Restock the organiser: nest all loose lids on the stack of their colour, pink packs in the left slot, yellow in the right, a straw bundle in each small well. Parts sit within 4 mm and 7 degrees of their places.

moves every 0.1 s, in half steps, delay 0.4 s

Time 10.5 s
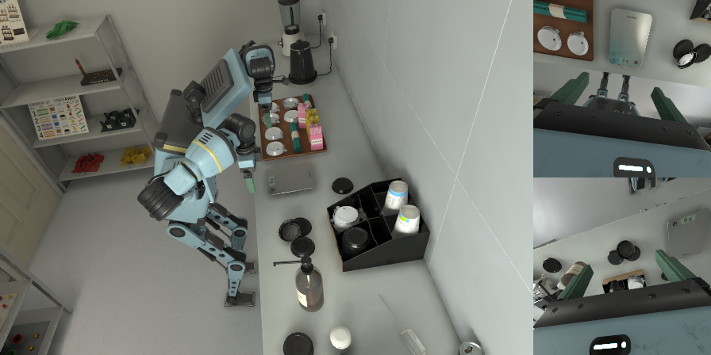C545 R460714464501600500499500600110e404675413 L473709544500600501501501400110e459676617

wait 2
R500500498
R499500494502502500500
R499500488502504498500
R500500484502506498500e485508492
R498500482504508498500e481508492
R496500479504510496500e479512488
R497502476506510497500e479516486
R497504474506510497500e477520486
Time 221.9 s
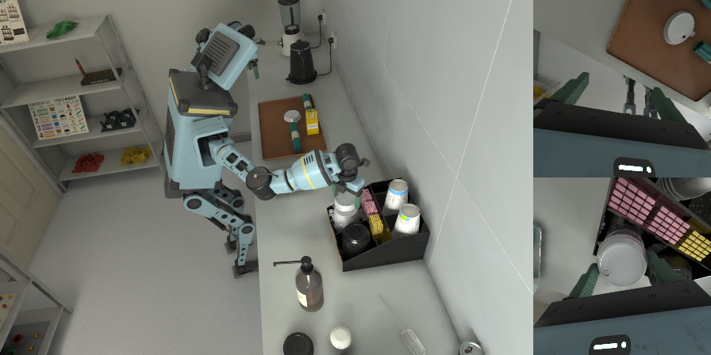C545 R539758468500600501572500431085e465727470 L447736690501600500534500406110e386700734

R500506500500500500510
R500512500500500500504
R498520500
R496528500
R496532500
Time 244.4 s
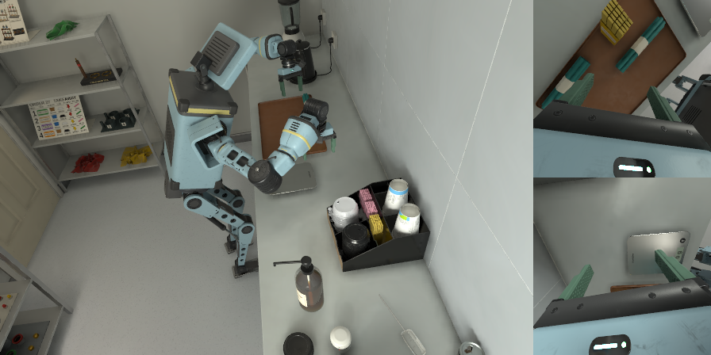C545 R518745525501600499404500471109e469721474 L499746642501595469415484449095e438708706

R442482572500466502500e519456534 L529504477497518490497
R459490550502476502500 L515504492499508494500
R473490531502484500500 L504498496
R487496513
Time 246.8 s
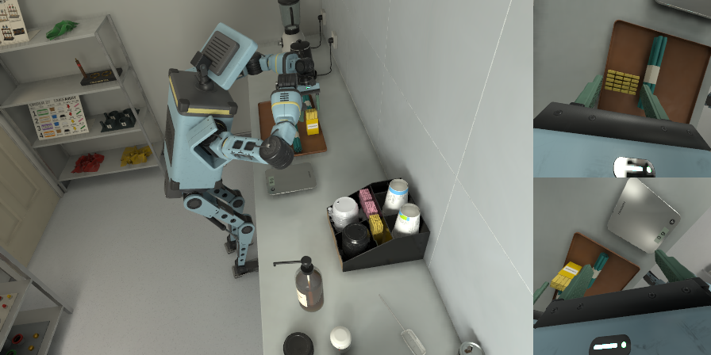C545 R495736559500600500435500424109e480708488 L517762624504591458400500492067e450721689

L500500500500500500497
hold
L500500500500500500497
hold
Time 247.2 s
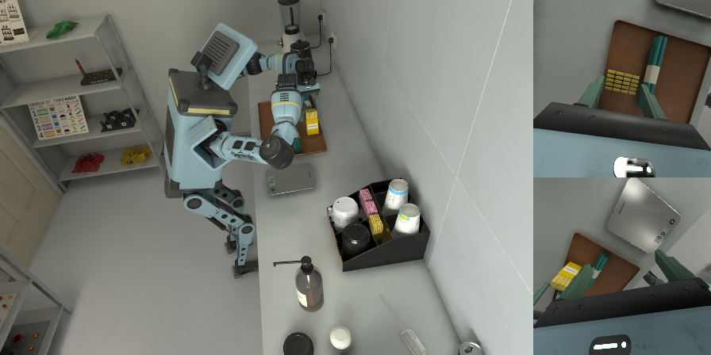C545 R495736559500600500435500424109e480708488 L517762624504591458400500492061e450721689

L500500500500500500497
hold
hold
hold
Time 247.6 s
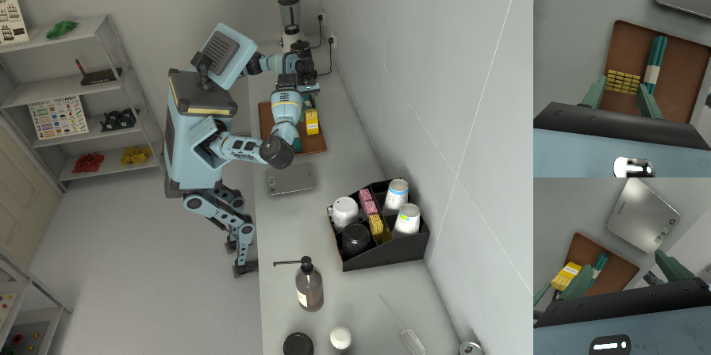C545 R495736559500600500435500424109e480708488 L517762624504591458400500492055e450721689

hold
R500486502500498500500 L500492500
R500470502e497476506 L498482502e500484500
R498452500e491462507 L489470511e493474511
R496440500e489456509 L476462522e485480529
R498446500e489458509 L460452536e473478549
R498462500e493472507 L444450550e461478564
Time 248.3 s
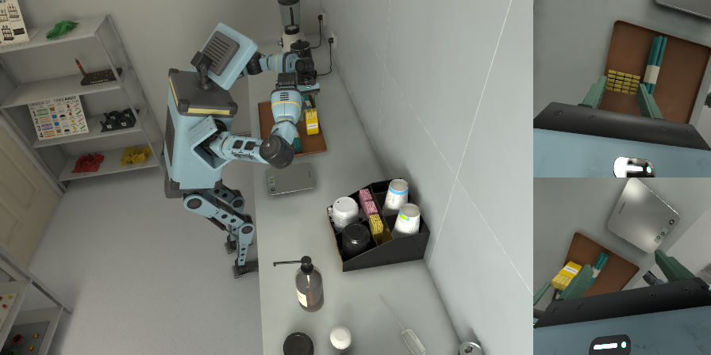C545 R496734559500600500435500424109e481708489 L517761624504591458400500492053e450721689

R500480500 L433448561e450476573
R500494500 L424456568e441486578
L420460572e433488577
L422460574e430488571
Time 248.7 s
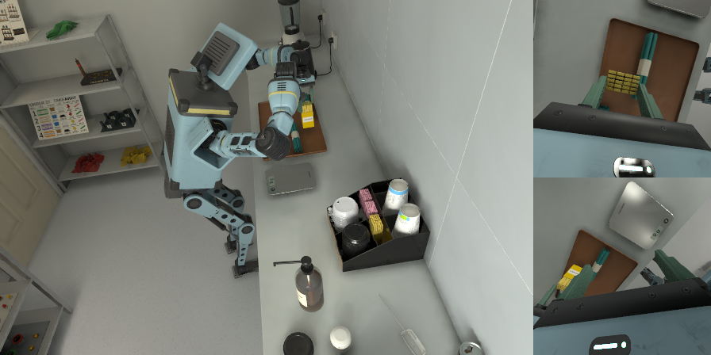C545 R495723559500600500436500424109e478699490 L510752630504591458400501491053e447716695

L427460579e431494563
L433462581e432496555
L437458586e430492549
L437460586500500502500e429496545
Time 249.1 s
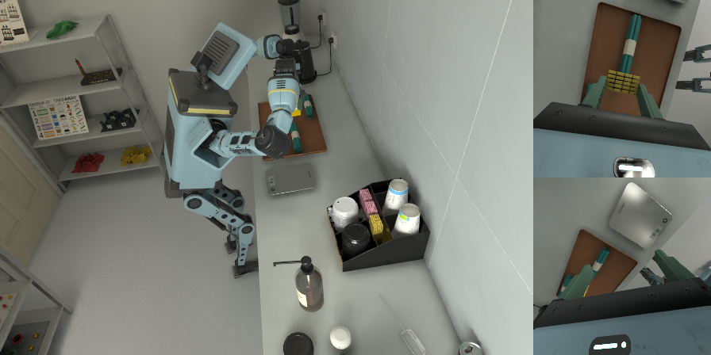C545 R495721559500600500436501424109e478698491 L494742645505591458400501491053e434712712

L431462581e427498541
L424462572e422496538
L414464567e418500534
L411464561e416502529
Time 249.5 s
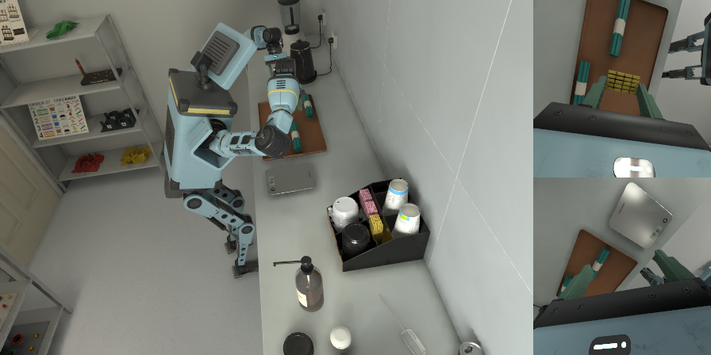C545 R495721559500600500436500424109e478698491 L480734663504591458400501491053e418711725

L418470552e425504522
L429474541e438504516
L449482529e457506509
L468488517e471500505
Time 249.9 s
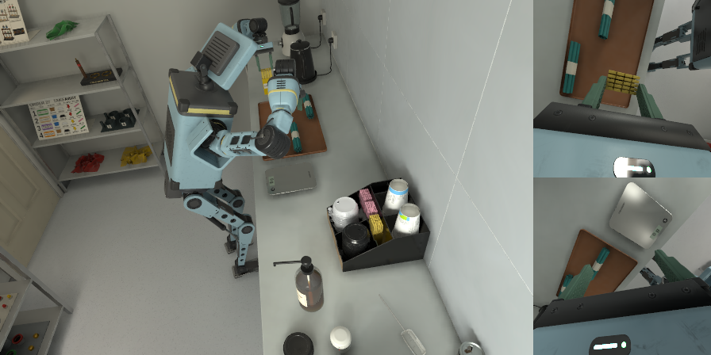C545 R495721559500600500436500424109e478698491 L463726679504591458400500491053e401711733

L485494506
hold
hold
hold
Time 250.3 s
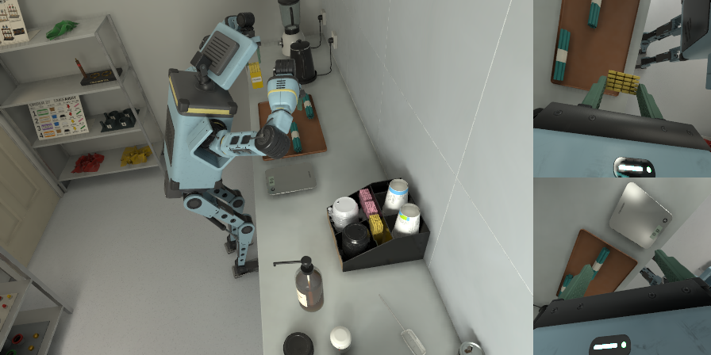C545 R495721559500600500436500424109e478698491 L449721687504591458400500491053e387712737

hold
L500500500 B500498498
B499493494
B499488490
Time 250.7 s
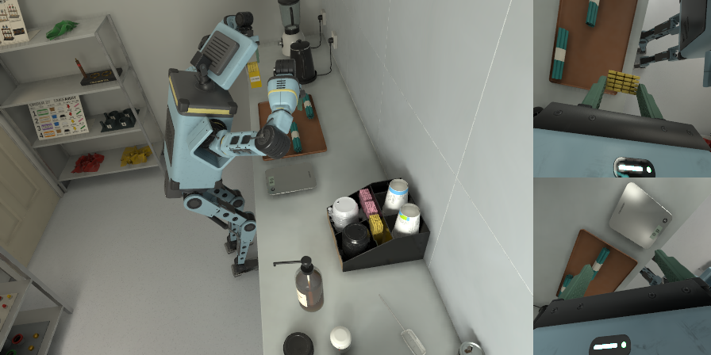C545 R495721559500600500436500424109e478698491 L448721688504591458400500492053e386712737

B498484486
B497480483
B497476479
B497473476
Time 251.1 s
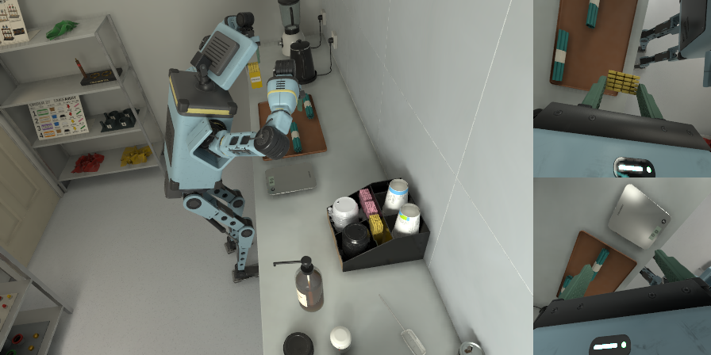C545 R495721556500600500435500424109e478698489 L449721686503591458400500493053e387712736

B496470473
B495467471
B495465469
B495464468
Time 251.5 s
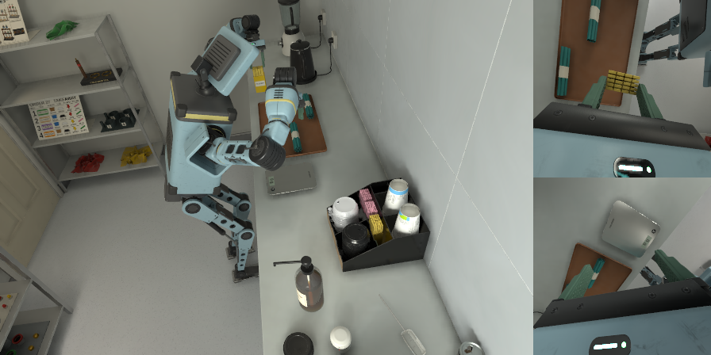C545 R495721541500600500430500428109e474698476 L456721672501591458400500498053e396712727

B495463468
B495463468
B495463467
B495464468
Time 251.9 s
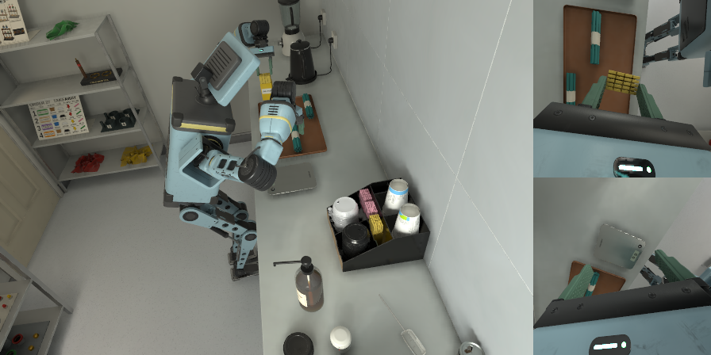C545 R492721516500600500424500435109e466698454 L466721650497591458400500507053e411712712

B495466470
B496468472
B496470474
B497473476
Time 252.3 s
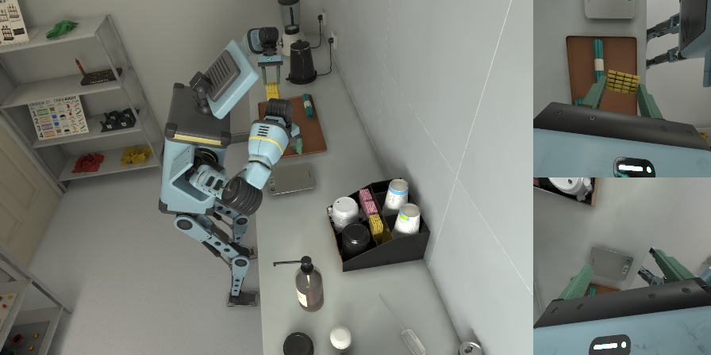C545 R487721489500600500418500443109e455698430 L475721625493591459402500517053e425712692

B497477479
B498481483
B498485487
B499489490
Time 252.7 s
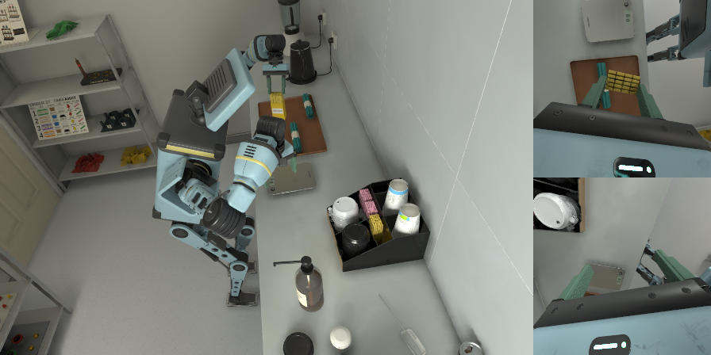C545 R481721467500600500414500450109e443698410 L480721604489591459403500525053e437712674

B499494494
B500497498
B501497497
B503493493
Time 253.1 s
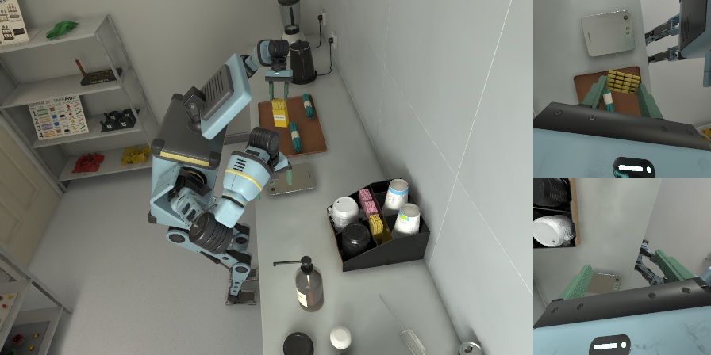C545 R476721454500600500411500454109e435698399 L482721591487591460405500530053e443712662

R500500498500500502500 B504487488
B506481484
R501502494 B507477480
B508474476
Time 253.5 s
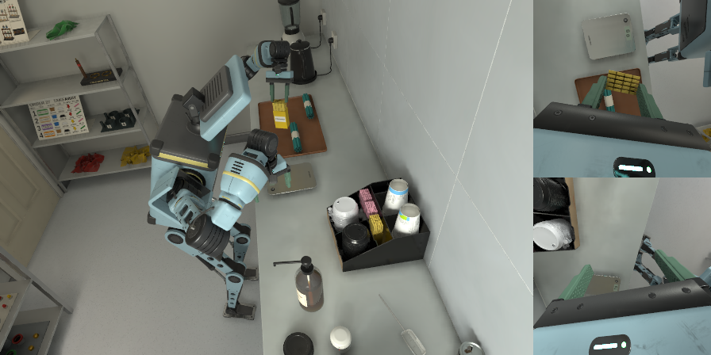C545 R475721452500600500411500455109e433698396 L483721589487591460405500531053e444712659

B509471473
B510468471
B511465469
B511464467
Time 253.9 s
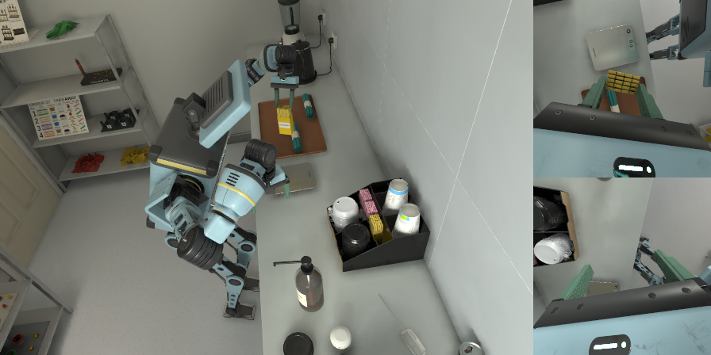C545 R473721438499600500408500460109e429698386 L488721574485591461407500536053e452712649

B511463466
B511463466
B511463466
B511464467
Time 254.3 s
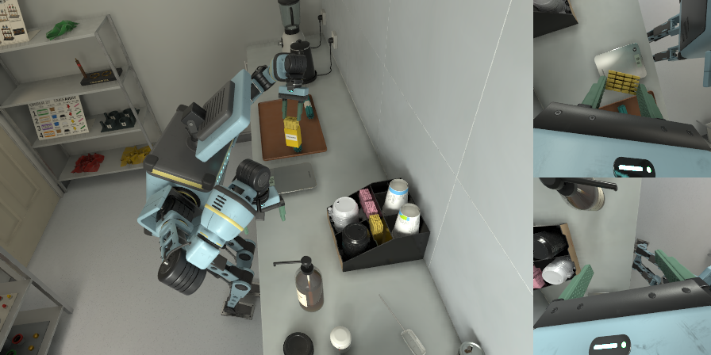C545 R468721416500600500405500468109e420698369 L495721550481591462411500545053e466712628

B511465468
B510467470
B509470473
B508474476
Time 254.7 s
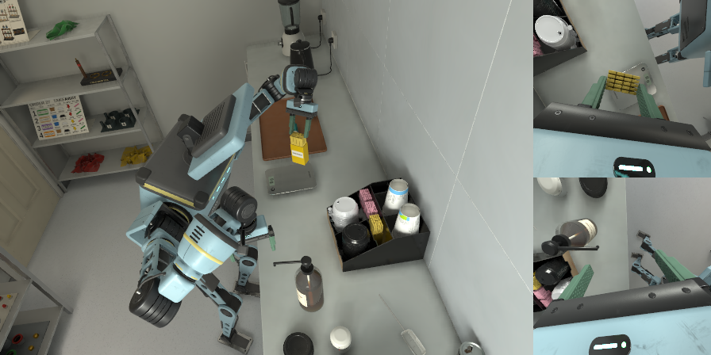C545 R460721391500600500402500478109e407698350 L501721522478591465416500554053e480712603

B507478480
B506481483
B504486487
B503491491
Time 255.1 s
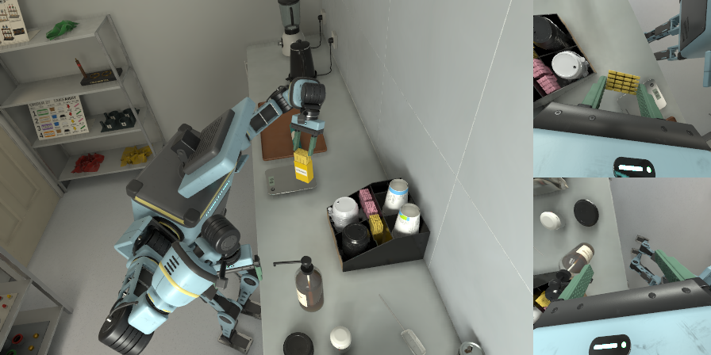C545 R451721371500600500401500487109e394698333 L503721497475591467421500561053e490712579

hold
hold
hold
hold
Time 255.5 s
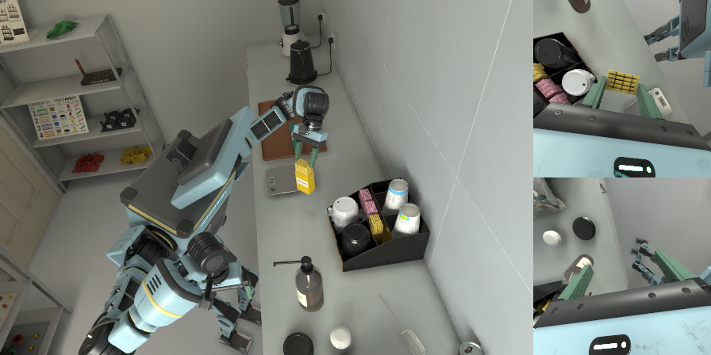C545 R445721360500600501400500492109e386698325 L503721484473591468424500565053e494712565

hold
hold
hold
hold
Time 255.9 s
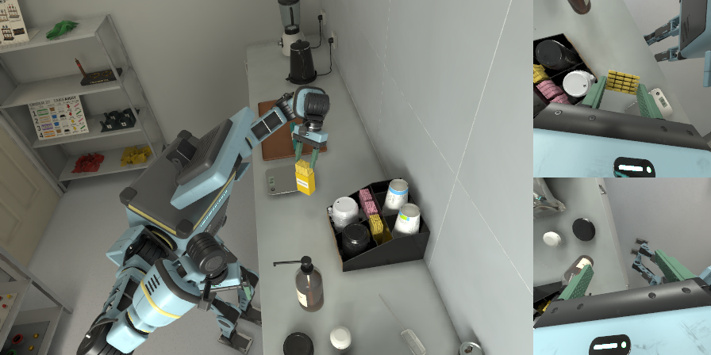C545 R445721360500600500400500492109e385698324 L503721484473591468424500565053e495712563

L509500495502494500500
L518500486506484501500
L531500475510472499500
L544500466514460499500
L555502456518450500500
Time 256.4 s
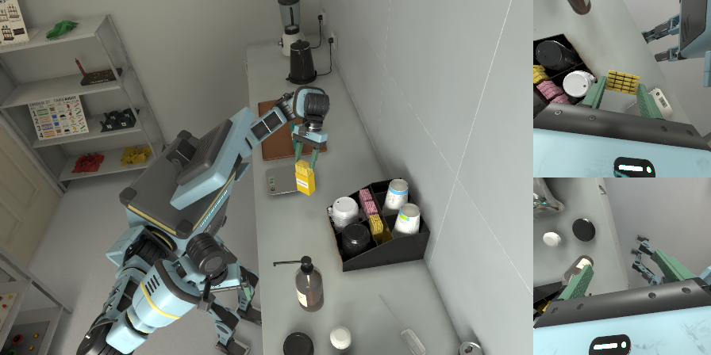C545 R445721360500600500400500492109e385698324 L503721484473591468424500565053e495712563

L560502450518442500500
L560502448516438498500e518466446
L560500450517438496500
L553500451515438496500
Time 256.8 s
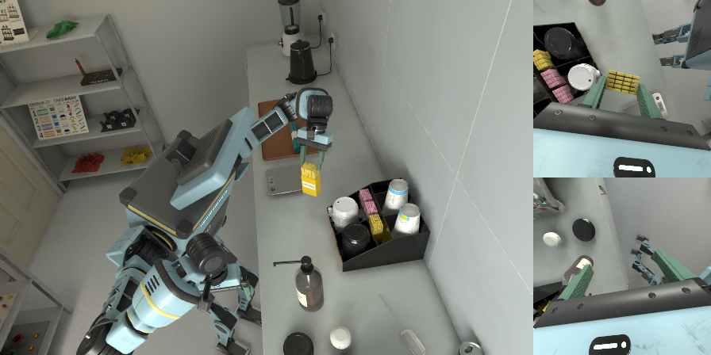C545 R445721360500600500400500492109e385698324 L510721479479593470412496548053e498709558

L549500453511438495500
L545500454509436493500
L543500456507436491500e503472452
L543500456503436490500e501472452
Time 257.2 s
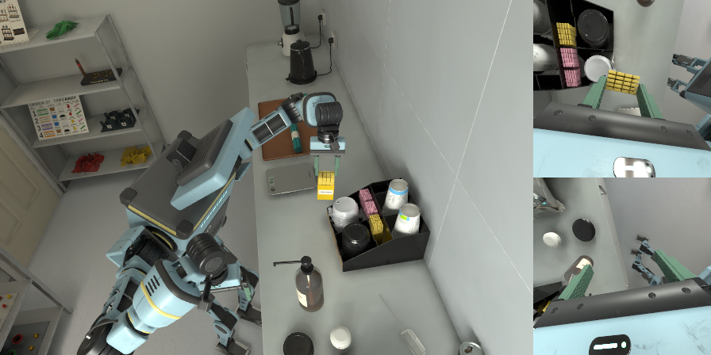C545 R445721360499600500400499492109e385698324 L523721467493597477400494504053e502703545

L545500456501436490500e501476448
L547500455501436490500
L549498453499438488500
L551500453496438485500
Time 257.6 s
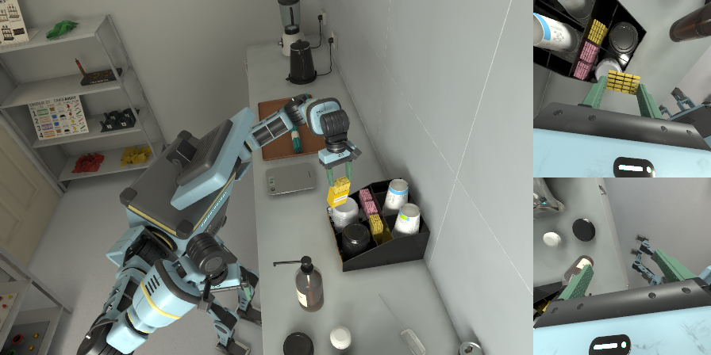C545 R445721360500600500400500492109e385698324 L533722457507598484410500457053e504697533

L553500453494438485500
L553498453492438483500
L553498453490440483500e490490427
L547498459490448485500e487492432
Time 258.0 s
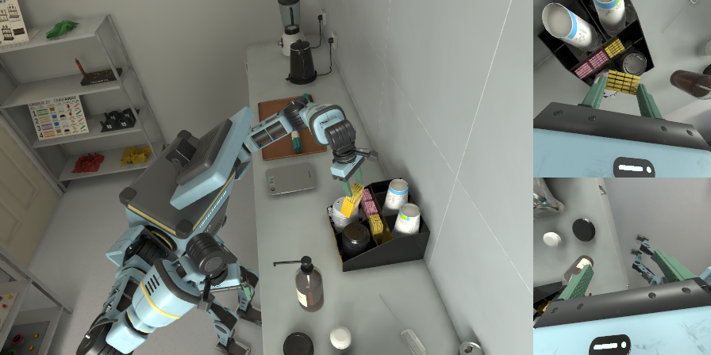C545 R445721360500600500400500492109e385698324 L543722447521597492440506420053e504693520

L540496464490456485500
L527498475493468489500
L518498486495480491500
L509498493496490496500
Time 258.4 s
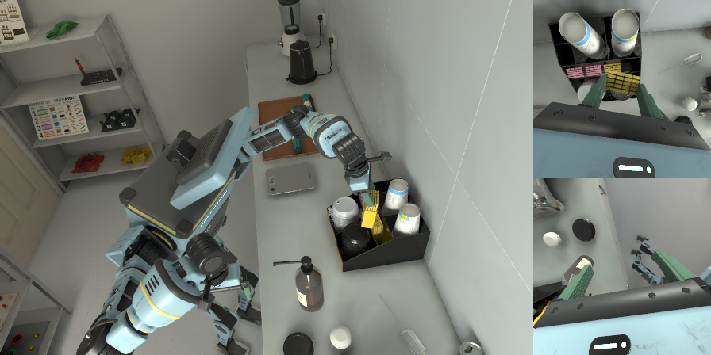C545 R445721360500600500400500492109e385698324 L554722437534594499483505402053e503691505

hold
hold
hold
L498506500
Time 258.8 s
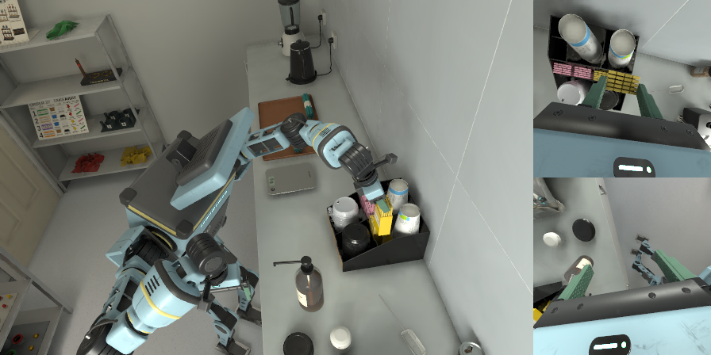C545 R445721360500600500400500492109e385698324 L561721431542591504509500400053e501691494

L498512500
L498520500502500500500
L498524500
L498530500
L500530500
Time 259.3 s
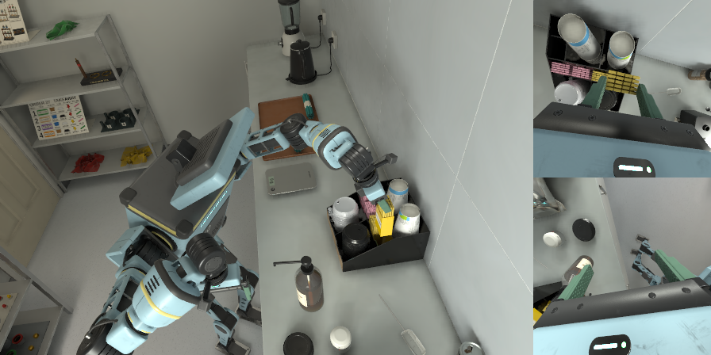C545 R445721360500600500400500492109e385698324 L561722431542591504511499401053e501692494

L502526500
L504524498
L502526498
L502526498
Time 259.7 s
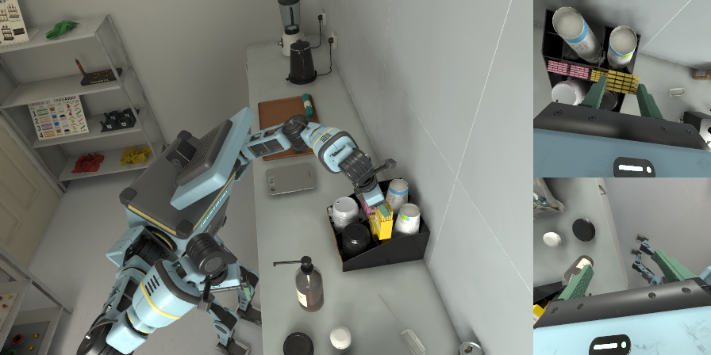C545 R445721360500600500400500492109e385698324 L560727430542591505511500401053e502694495

L500528498e504506502
L498532498e504506504
L498530498
L500528500
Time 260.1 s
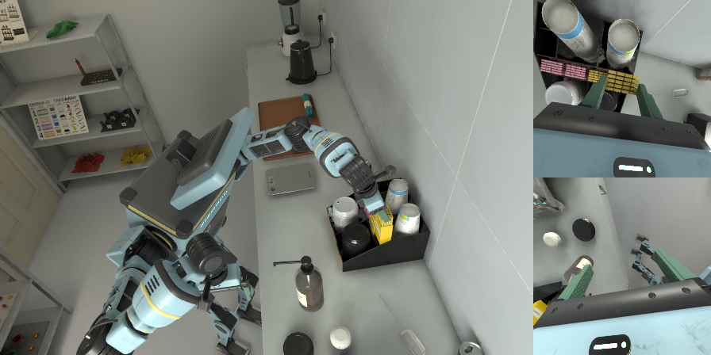C545 R445721360500600500400500492109e385698324 L561733430542591505511500401053e504697496

L500518500
L500512500
hold
hold
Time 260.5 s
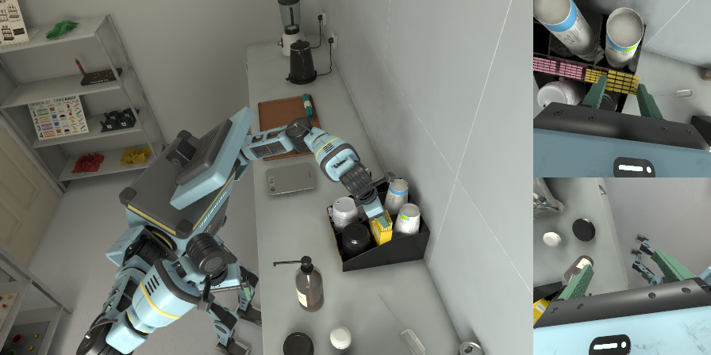C545 R445721360500600500400500492109e385698324 L561739430542591505511500401053e505699497

hold
L500508502
L500518502
L500532500
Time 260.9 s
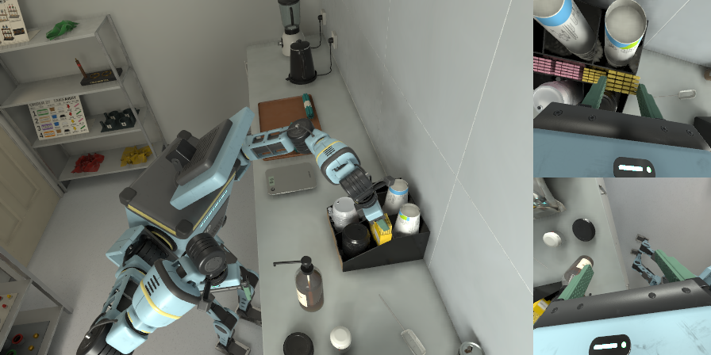C545 R445721360500600500400500492109e385698324 L561742430542591505511500401053e506700497

L500544500
L500552500
L500552500
L500540500e503514506
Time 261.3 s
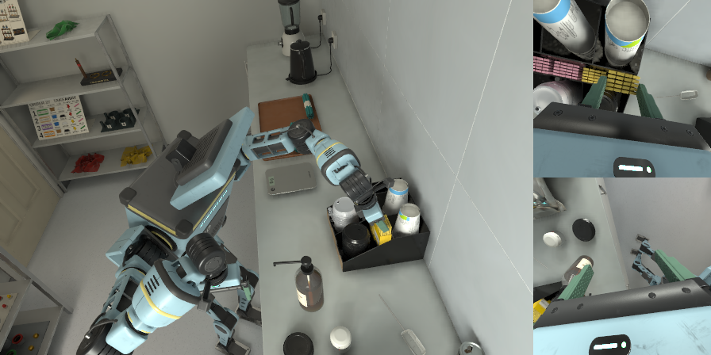C545 R445721360500600500400500492109e385698324 L561745430542591505511500401053e506701498

L498530502e502504502
L498516500e502506500
L500510500500500500509e502508502
Le500500502
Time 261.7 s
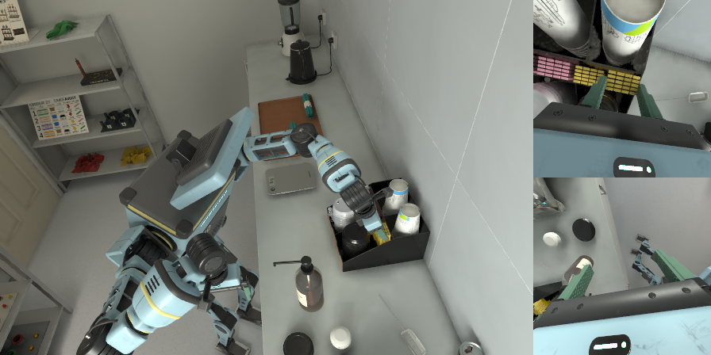C545 R445721360500600500400500492109e385698324 L561756430542591505511500401053e508706499

hold
hold
hold
hold
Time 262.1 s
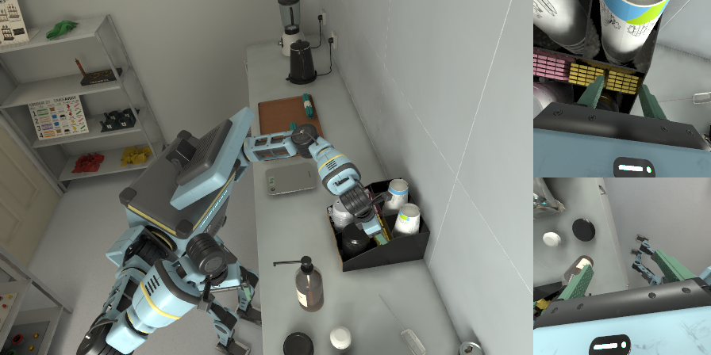C545 R445721360500600500400500492109e385698324 L561759430542591505511500401062e508708499

hold
L498492500
L496484502
L489476509496496504500
L482476522493490507514
L472480541491480513500
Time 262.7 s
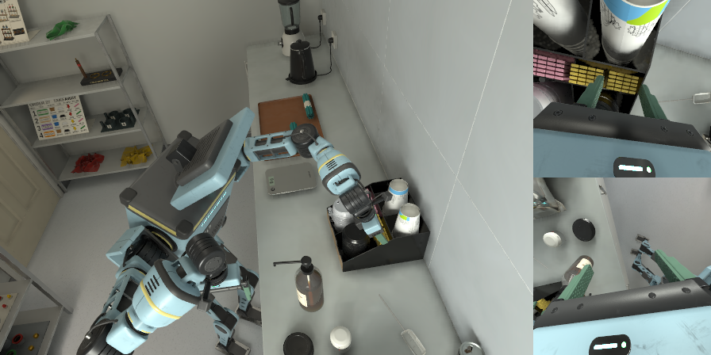C545 R445721360500600500400500492109e385698324 L561759430542590505511500401062e508707499

L461488560488470519530
L452498575485462525500
L447508587485456529514e502504591
L446516591487454529500e496506592
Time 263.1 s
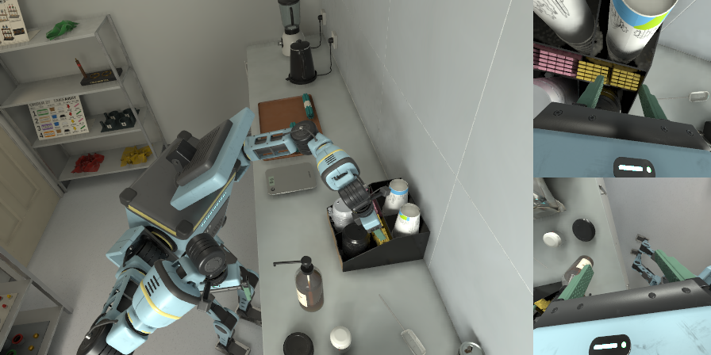C545 R445721360500600500400500492109e385698324 L559755432540592504514498401068e508705502

L447520587489456529500e493512590
L452524577491460527500
L459526564496466522500
L471522545498476516500
